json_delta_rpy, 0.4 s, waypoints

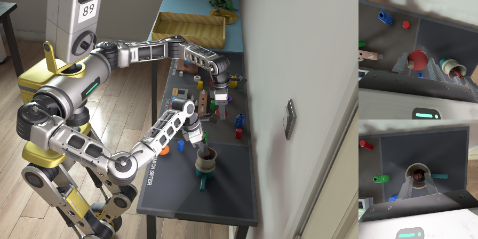R 510 84 136, 40 19 -90, 42 -91 0, 32. L 523 273 176, 17 4 -98, 22 -98 0, 51. Base. Camera 706 -866 1022, -24 75 -62, 94 34 5

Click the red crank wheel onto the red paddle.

{"right": {"position": {"x": 22.5, "y": -99.1, "z": 34.1}, "rotation": {"roll": 0.0, "pitch": 0.1, "yaw": 0.0}}, "left": {"position": {"x": -31.7, "y": -130.4, "z": -0.4}, "rotation": {"roll": -0.2, "pitch": 0.1, "yaw": -18.0}, "grip": 0.37}, "base": {"forward": -0.2, "left": 0.0, "turn_left": 0.0}}
